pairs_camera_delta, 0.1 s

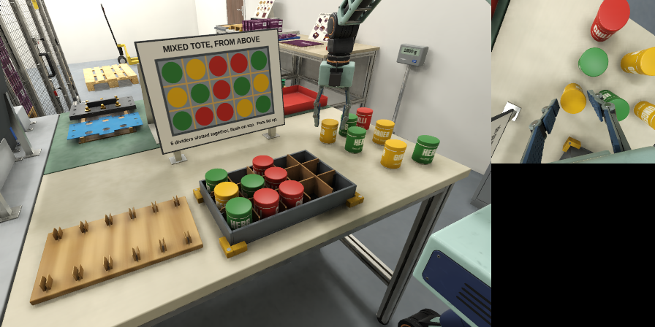R 276 -139 884, 4 85 53, 94 15 -30, 68. Base. Camera 436, -4 -85 -53

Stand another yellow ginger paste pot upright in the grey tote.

position x=+0 y=+0 z=+0 grip=-23 | base forward=+0 left=+0 turn_left=+0.0
